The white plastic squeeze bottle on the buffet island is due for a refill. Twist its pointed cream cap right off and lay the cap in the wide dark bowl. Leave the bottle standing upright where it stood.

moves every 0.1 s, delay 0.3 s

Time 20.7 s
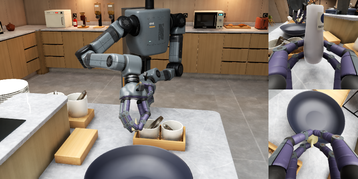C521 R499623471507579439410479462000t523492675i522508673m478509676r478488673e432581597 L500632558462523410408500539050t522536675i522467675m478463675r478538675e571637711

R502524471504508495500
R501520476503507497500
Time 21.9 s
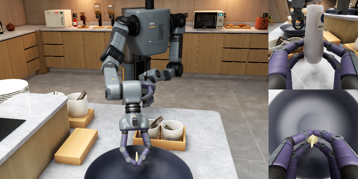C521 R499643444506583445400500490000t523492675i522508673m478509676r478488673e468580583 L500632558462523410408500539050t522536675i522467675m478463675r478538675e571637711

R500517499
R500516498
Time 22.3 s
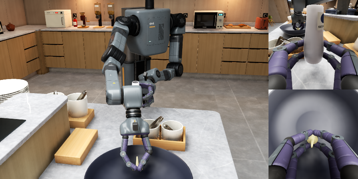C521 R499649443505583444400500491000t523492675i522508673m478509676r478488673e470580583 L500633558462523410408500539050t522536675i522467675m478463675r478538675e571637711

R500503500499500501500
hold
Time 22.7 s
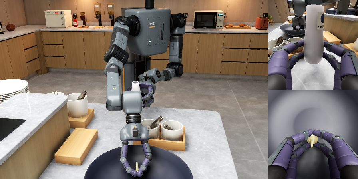C521 R499654443505583444400500491000t523492675i522508673m478509676r478488673e473579582 L500633558462523410408500539050t522536675i522467675m478463675r478538675e571637711

hold
Rt500487501m500511500
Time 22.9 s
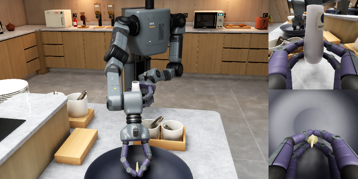C521 R499654443504582444400499491000t523492675i522508673m478509676r478488673e473579582 L500632558462523410408500539050t522536675i522467675m478463675r478538675e571637711

Rt500480500m500510499
Rt499483498m500510498
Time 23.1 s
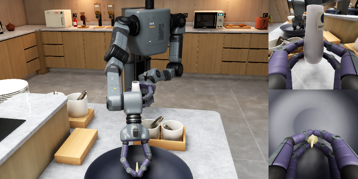C521 R499654443504582444400499491000t523492675i522508673m478509676r478488673e473579582 L500633558462523410408500539050t522536675i522467675m478463675r478538675e571637711

Rt498481498m500509500
Rt500496501m500503501
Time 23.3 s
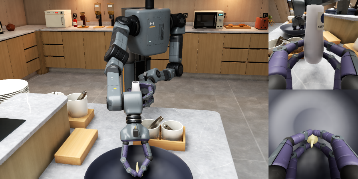C521 R499654443505582444400499491000t523491675i522507673m478509675r478488673e473579582 L500633558462523410408500539050t522536675i522467675m478463675r478538675e571637711

Rt500503502i500489495m500500501
Rt501508502m500498501
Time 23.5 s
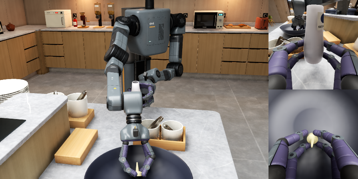C521 R499654443505582444400499491013t523476675i522508673m478517674r478488673e473579582 L500632558462523410408500539050t522536675i522467675m478463675r478538675e571637711

hold
hold
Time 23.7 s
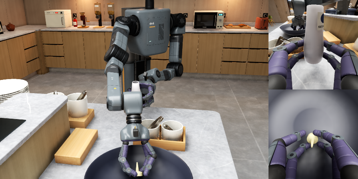C521 R499654443505582444400499491020t522469674i522508673m478521675r478488673e473579582 L500633558462523410408500539050t522536675i522467675m478463675r478538675e571637711

hold
hold
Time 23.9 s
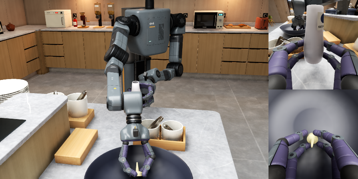C521 R499654443505582444400499491014t523476676i522508673m478520675r478488673e473579582 L500633558462523410408500539050t522536675i522467675m478463675r478538675e571637711

Rt500501500i500513501m500499500r500489499
Ri500511499r500491498
Ri500510498r500490498
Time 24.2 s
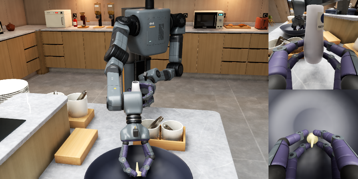C521 R499654443505582444400499491012t523477676i522508673m478519676r478488673e473579582 L500633558462523410408500539050t522536675i522467675m478463675r478538675e571637711

Ri500511500r500492500
Ri500504502r500498502
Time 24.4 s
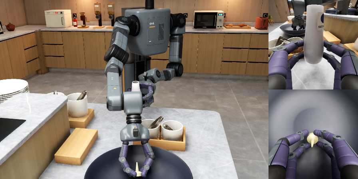C521 R499654443505582444400499491014t523477676i522510673m478519676r478487673e473579582 L500633558462523410408500539050t522536675i522467675m478463675r478538675e571637711

Rt499501500i500500503m500501500r500502503
Ri500496503r500504503
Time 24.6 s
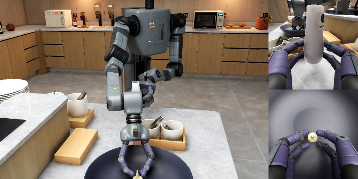C521 R499654443505582444400499491021t523478676i522518672m478519676r478480672e473579582 L500633558462523410408500539050t522536675i522467675m478463675r478538675e571637711

hold
Rr500502501 Lr501457482
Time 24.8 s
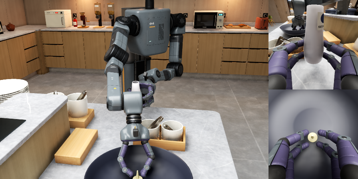C521 R499654443505582444400499491027t523478676i522524673m478519676r478476673e473579582 L500633558462523410408500539050t522536675i522467675m478463675r478538675e571637711

Rr500501501
hold
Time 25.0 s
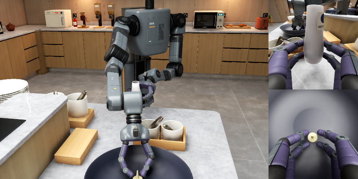C521 R499654443505582444400499491023t522478676i522521675m478519676r478479675e473579582 L500633558462523410408500539050t522536675i522467675m478463675r478538675e571637711

hold
R500495501t500492500i500510500m500510500r500490500
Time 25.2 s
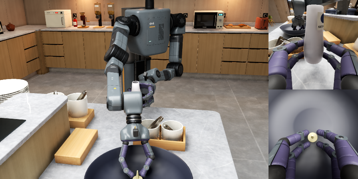C521 R499654443505582444400499491022t522479676i522520676m478519676r478480675e473579582 L500633558462523410408500539050t522536675i522466675m478463675r478538675e571637711

R500488502t500484500i500518500m500518500r500482500
R499479503
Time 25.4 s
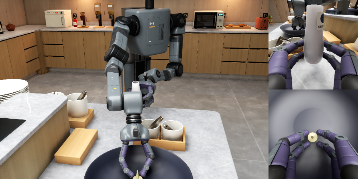C521 R499654443505582444400499491022t522479676i522520676m478519676r478480676e473579582 L500633558462523410408500539050t522536675i522466675m478463675r478538675e571637711

R498472506501499500500
R499466513501497500500
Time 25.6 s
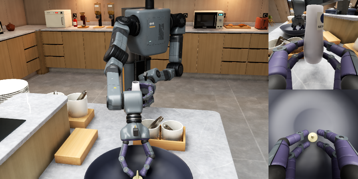C521 R499653443505582444400500491029t522475676i522524676m478523676r478476676e473579582 L500633557462523410408500539050t522535675i522466675m478463675r478538675e571637711

R498463522502495500500
R497463531502493501500
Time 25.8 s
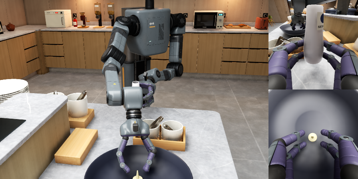C521 R499649443504582444400499491049t522465676i522533676m478533676r478466676e469581583 L500633557462523410408500539050t522535675i522466675m478463675r478538675e571637711

R497465538503490501500
R497467544504488500500
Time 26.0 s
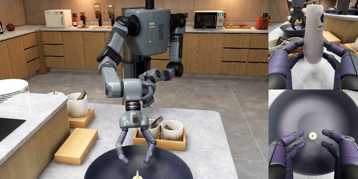C521 R499640447506583444401499488055t522463676i522537676m478537676r478463676e463582584 L500633557462523410408500539050t522535675i522466675m478463675r478538675e571637711

R496468546504488500500
R496472547503487501500
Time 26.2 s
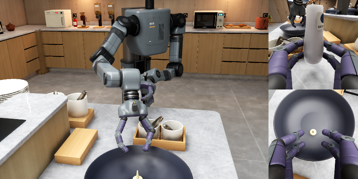C521 R498632455508584446402498483055t522463676i522537676m478537676r478462676e454583587 L500633557462523410408500539050t522535675i522466675m478463675r478538675e571637711

R496475548503486501500
R495479547504486500500
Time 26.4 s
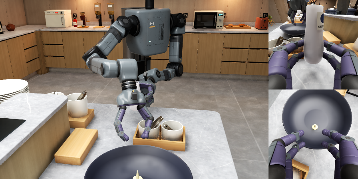C521 R498627462511584448403498476055t522463676i522537676m478537676r478462676e443583591 L500633558462523410408500539050t522535675i522466675m478463675r478538675e571637711

R495483545503486499500
R496487537502488499500
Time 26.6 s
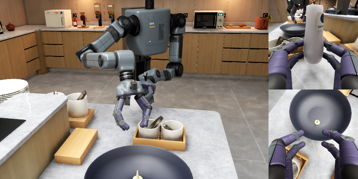C521 R497620472515585450406498467056t522463676i522537676m478537676r478462676e433580595 L500633558462523410408500539050t522535675i522466675m478463675r478538675e571637711

R497490527502491500500
R498493520502493500500
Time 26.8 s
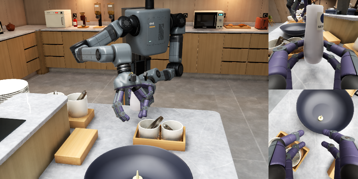C521 R497616483520586453409498458056t522463676i522537676m478537676r478462676e424575600 L500632558462523410408500539050t522535675i522466675m478463675r478538675e571637711

R499494517501494499500
R499493518501494499500e488442510
